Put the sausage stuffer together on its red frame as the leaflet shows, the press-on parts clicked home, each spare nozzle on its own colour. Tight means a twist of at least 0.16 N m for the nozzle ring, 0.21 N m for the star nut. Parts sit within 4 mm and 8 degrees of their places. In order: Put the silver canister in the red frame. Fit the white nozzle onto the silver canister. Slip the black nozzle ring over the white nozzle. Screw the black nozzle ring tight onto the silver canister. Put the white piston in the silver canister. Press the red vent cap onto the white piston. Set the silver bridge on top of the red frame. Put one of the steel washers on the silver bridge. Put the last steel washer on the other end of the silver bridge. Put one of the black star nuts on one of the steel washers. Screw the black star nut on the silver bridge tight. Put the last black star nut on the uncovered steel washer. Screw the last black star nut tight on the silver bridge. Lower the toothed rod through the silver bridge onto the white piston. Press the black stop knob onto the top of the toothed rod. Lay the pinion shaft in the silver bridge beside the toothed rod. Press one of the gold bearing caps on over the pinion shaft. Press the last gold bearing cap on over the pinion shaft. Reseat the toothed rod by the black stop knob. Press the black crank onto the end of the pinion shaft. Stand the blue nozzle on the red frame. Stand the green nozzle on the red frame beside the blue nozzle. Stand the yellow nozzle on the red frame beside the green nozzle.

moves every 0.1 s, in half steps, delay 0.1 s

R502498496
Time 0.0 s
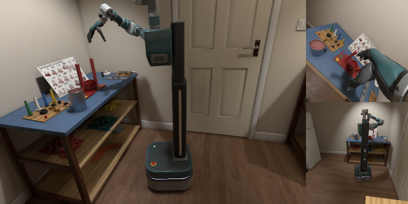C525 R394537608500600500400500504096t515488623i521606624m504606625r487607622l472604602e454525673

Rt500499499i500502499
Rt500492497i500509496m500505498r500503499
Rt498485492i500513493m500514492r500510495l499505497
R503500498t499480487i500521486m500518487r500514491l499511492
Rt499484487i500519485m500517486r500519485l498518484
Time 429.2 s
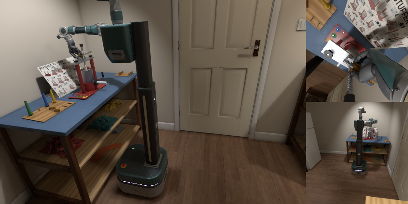C525 R339568646578559482443580517024t516528624i524567625m507567625r490543556l478541551e398523659

hold
hold
R507496496
R507494496
hold
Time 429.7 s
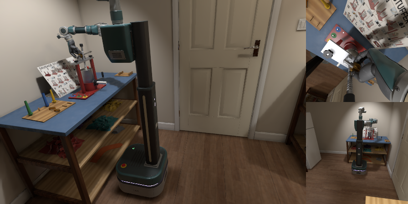C525 R339568646578559482443580517024t517529624i524567625m506567625r490543556l478541551e398523659

R507494496
hold
R507496496500500500500
hold
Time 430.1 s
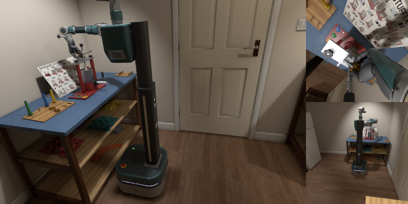C525 R339567647578560482443580518024t517529624i524568625m506567625r490543556l478541551e398522659

R506498495497500497500
R506500495495500494500e485498486
R504502496493498493500e481494482
R504500496493498493500
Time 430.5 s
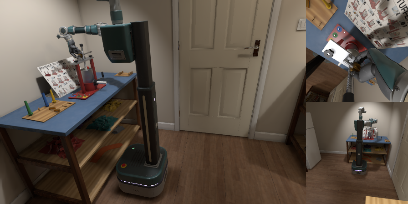C525 R339568646580557480445582515024t517529624i524568625m506567625r490543556l478541551e397522658

hold
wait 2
R504500496
R504502496t503534486m499479490
R504504496
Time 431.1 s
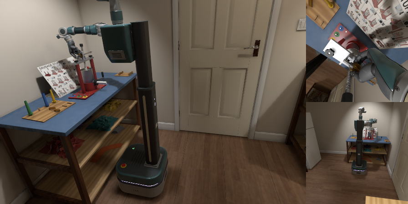C525 R339568646581554479447584513024t517528624i524567625m506567625r490543556l478541551e396522656

R504506496
R504506496
R504506496
R504506496
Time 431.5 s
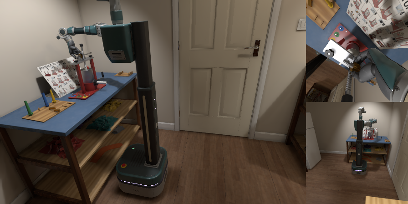C525 R339569646581554479447584513024t516528624i524567625m507567625r490543556l478541551e395522656

R504506496
R506506497
R506506497
hold
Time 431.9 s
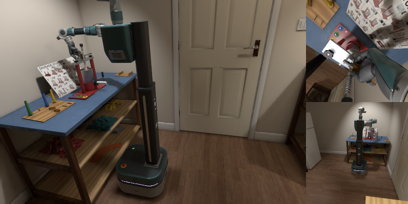C525 R339570646582554479447584513024t516528624i524567625m507567625r490543556l478541551e395523656

hold
R506502497
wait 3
R507504496503500503500
R507504496503500506500
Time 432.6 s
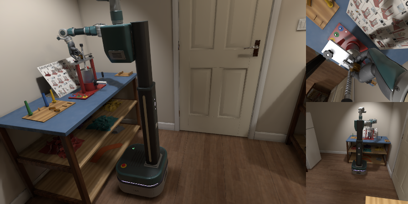C525 R339571646581554479447584513024t516528624i524567625m507567625r490543556l478541551e395523656

R507504496503500506500
R507504496501500504500
Rt505535485
R507504496
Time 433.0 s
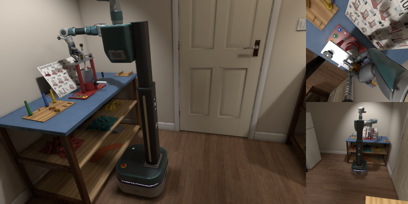C525 R338571646579558480444582514024t516528624i524567625m507567625r490543556l478541551e397523658

hold
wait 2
R503498497
hold
hold
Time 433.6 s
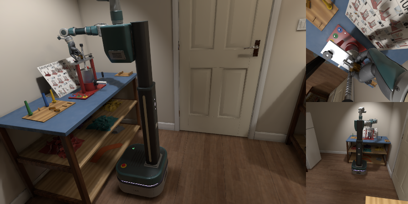C525 R338571646579558480444582514024t516528624i524567625m507567625r490543556l478541551e397523658

hold
R503498497
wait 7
Rt504529490i497484495m498483493
Rt501511497i499494498m499493497
Rt500499500i500501500m500501500
Rt500499500
Rt500498500i500501500m501502500
Rt500497500i500502500m500502500
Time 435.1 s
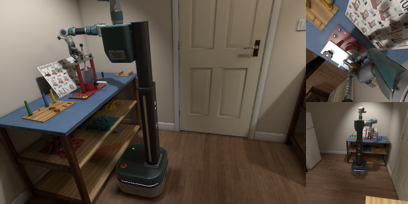C525 R338571646579558480444582514027t516527624i524569625m507569625r490543556l478541551e397523658

Rt500496500i500503500m500503500
Rt500496500
R503500497t500495500m500503500
R496496498
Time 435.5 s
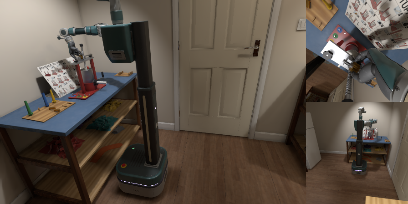C525 R338571646579558480444582514030t516526624i524571625m507570624r490543556l478541551e397523658

R484490501t500495500m500503500
R470480503t500498500m500501500
R460472506t499500500i500499500m500498500r500498504l500500503
R460470506t499501501m499498501r500499503l500499503
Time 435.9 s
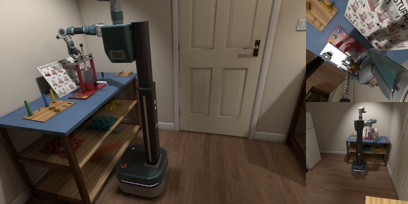C525 R335569647579558480444582514037t516521624i524572625m507573624r490543556l478541551e393522653

R469474504t499502501i499499500r500498507l501498506
R484482501r500499504l500499504
Rl500500503
Rr500500502l500500502
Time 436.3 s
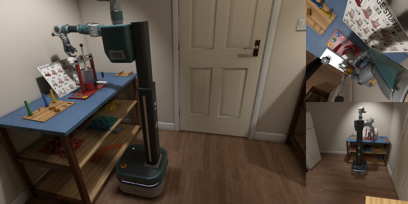C525 R327564649579557480444582514034t515522625i524571625m507571625r490540562l479540556e383521641

hold
Rr500500502l500500502
Rr500500502
hold
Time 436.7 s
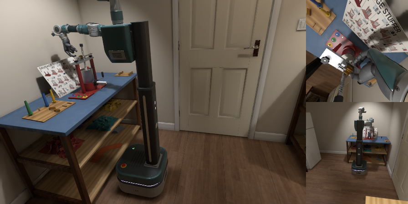C525 R327564649579558480444582514033t515523625i524571625m507571625r490540564l478540558e383520641

R506502495l501499501
Rr500500501
hold
hold
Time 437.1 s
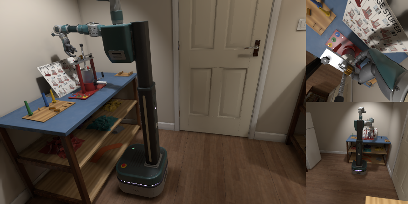C525 R327564649579558480444582514033t515523625i524571625m507571625r490540566l479539560e383521641

Rt500499500i500501501m500499500
Rt500493501i499509502m499493497
Rt499481502i496521502m498478480
Rt500471500i494528499m499475463
Rt500473497i494524496m501484460
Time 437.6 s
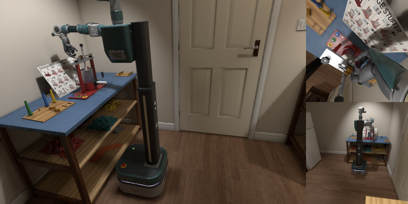C525 R327564649579558480444582514046t515510627i521587628m504554612r490540566l479539560e383521641

Ri495514496m501495472
hold
Rm501499494
hold
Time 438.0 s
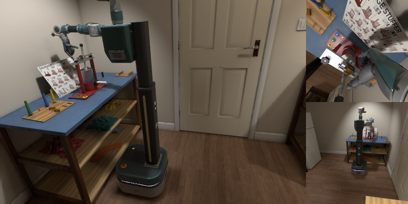C525 R327564649579558480444582514071t515488623i515605624m506544577r490540566l479539560e383521641

R504504486501498501500t500504501i500495501
R500514467503498506500t500510501i500489501m500500499
R496522442505498512500t500513501i500488501
R494526416509494519500t500513500i500491499e525500534
